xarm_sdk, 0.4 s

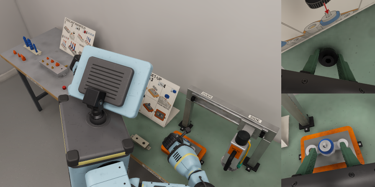R 450 -19 139, 58 32 -75, 49 -87 1, 56. L 229 431 19, 0 0 -100, -18 -98 0, 41. Base. Camera 13 -618 1248, 21 67 -71, 94 -33 -3
right.set_servo_cartesian([449.5, -19.2, 138.8, 179.3, -41.1, 29.8])
right.set_gripper_position(432)
left.set_servo_cartesian([229.1, 431.1, 18.5, 179.9, -0.1, -10.3])
left.set_gripper_position(316)
base.move(0.0, 0.0, 0.0)

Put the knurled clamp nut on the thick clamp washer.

right.set_servo_cartesian([439.0, -110.1, 176.5, 179.2, -47.4, 24.4])
left.set_servo_cartesian([235.8, 417.1, 93.1, 180.0, -0.1, -9.6])
left.set_gripper_position(9)
base.move(-0.1, 0.0, 0.0)
